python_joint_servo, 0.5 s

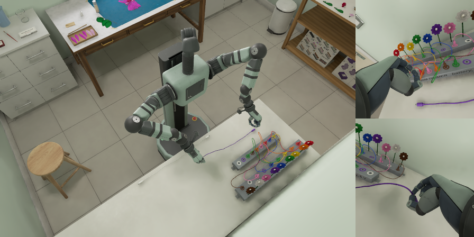R joints 141 57 27 134 25 29 -17, 472 -198 163, 17 39 -90, 98 -17 11, 0, tips 14 30 91, 16 44 92, 5 37 56, -8 35 50. L joints 142 26 20 134 31 38 25, 490 200 159, 27 -26 -93, -90 -42 -14, 0, tips 15 -33 90, 16 -44 92, 6 -36 61, -9 -34 54. Torso joints 683. Base. Camera 848 -602 1570, -42 27 -86, 58 81 -3
right.servo_j([2.452, 0.997, 0.467, 2.344, 0.431, 0.513, -0.294])
right.gripper.move(0.000)
right.move_thumb(0.014, 0.030, 0.091)
right.move_index(0.016, 0.044, 0.092)
right.move_middle(0.005, 0.037, 0.056)
right.move_ring(-0.008, 0.035, 0.050)
left.servo_j([2.480, 0.449, 0.356, 2.335, 0.541, 0.661, 0.428])
left.gripper.move(0.000)
left.move_thumb(0.015, -0.033, 0.090)
left.move_index(0.016, -0.044, 0.092)
left.move_middle(0.006, -0.036, 0.061)
left.move_ring(-0.009, -0.034, 0.054)
torso.move(0.683)
base.move(0.000, 0.000, 0.000)

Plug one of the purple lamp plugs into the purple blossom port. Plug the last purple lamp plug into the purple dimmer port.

right.servo_j([2.408, 1.131, 0.450, 2.310, 0.285, 0.476, -0.377])
right.move_thumb(0.015, 0.033, 0.089)
right.move_index(0.017, 0.041, 0.090)
left.servo_j([2.434, 0.527, 0.364, 2.326, 0.437, 0.748, 0.437])
left.move_thumb(0.015, -0.036, 0.089)
left.move_index(0.017, -0.039, 0.090)
left.move_middle(0.006, -0.036, 0.060)
left.move_ring(-0.009, -0.034, 0.053)
